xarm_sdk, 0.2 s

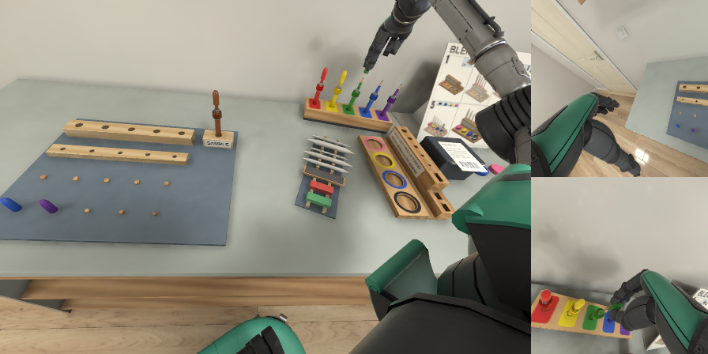R 540 -673 999, 3 2 -100, 58 -81 0, 5, tips 15 35 125, 24 55 126, 6 56 125, -10 43 56, -22 42 51. L 485 287 1289, 0 0 -100, -95 -30 0, 96, tips 15 12 123, 21 -106 124, 4 -106 125, -13 -107 122, -28 -104 102. Base. Head -32 39. Camera 164 -46 1213, 50 -42 -76, -52 -84 11
right.set_servo_cartesian([539.9, -672.5, 998.8, -179.9, -2.1, 35.4])
right.set_gripper_position(45)
right.move_thumb(15.4, 35.4, 124.6)
right.move_index(24.0, 55.0, 126.1)
right.move_middle(6.4, 56.0, 125.5)
right.move_ring(-10.5, 42.9, 56.2)
right.move_little(-22.0, 41.8, 50.5)
left.set_servo_cartesian([484.7, 287.3, 1289.4, -180.0, 0.0, -72.6])
left.set_gripper_position(850)
left.move_thumb(15.1, 12.0, 123.1)
left.move_index(21.1, -105.7, 124.2)
left.move_middle(4.0, -106.2, 125.3)
left.move_ring(-12.5, -106.9, 121.5)
left.move_little(-28.1, -104.4, 102.2)
base.move(0.0, 0.0, 0.0)
head.move(-32.4, 39.1)

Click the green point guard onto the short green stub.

right.set_servo_cartesian([541.5, -674.6, 991.3, -180.3, -2.3, 35.5])
right.set_gripper_position(0)
right.move_thumb(16.4, 50.4, 118.6)
right.move_index(22.0, 46.1, 122.1)
right.move_middle(5.4, 50.0, 122.5)
right.move_ring(-10.7, 43.2, 56.1)
right.move_little(-21.4, 41.5, 50.8)
left.set_servo_cartesian([484.6, 287.4, 1289.5, -179.9, 0.0, -72.6])
base.move(0.0, -0.1, 0.0)
head.move(-32.4, 39.0)
